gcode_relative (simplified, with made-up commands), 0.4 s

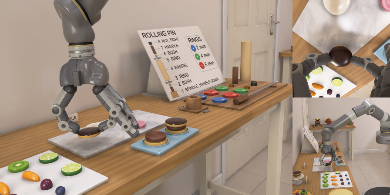R 569 438 50, 0 0 -100, -56 -83 0, 46, tips 0 -37 161, 30 106 171, 0 31 161, -30 110 169. Camera -96 658 292, 84 -48 -24, -51 -86 -6

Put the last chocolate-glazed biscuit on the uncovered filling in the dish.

G91 G1 X-38.7 Y-61.4 Z39.2 A0.0 B0.0 C0.0 S30.5
M100 (middle) 0.0 -1.0 -0.3
